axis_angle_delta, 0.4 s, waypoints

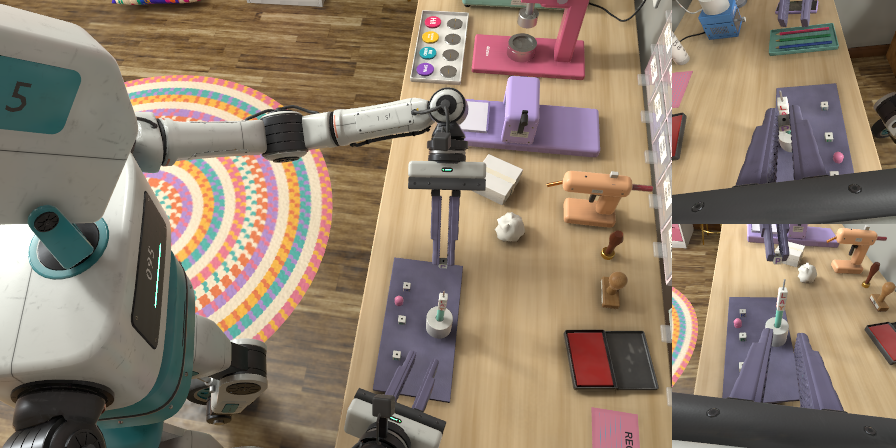R 507 -99 175, 40 76 -50, 88 -47 0, 25. L 576 86 175, -15 -80 -58, -98 18 -1, 13. Base. Camera 426 -428 1111, -3 55 -84, 99 -9 -9

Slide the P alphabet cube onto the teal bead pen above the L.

right position: 0.0 0.0 0.1; rotation: 0.51 0.42 0.75 0.2
left position: 0.5 -0.7 1.0; rotation: 0.08 0.00 -1.00 5.0; gripper: 0.0
base: 0.0 0.0 0.0
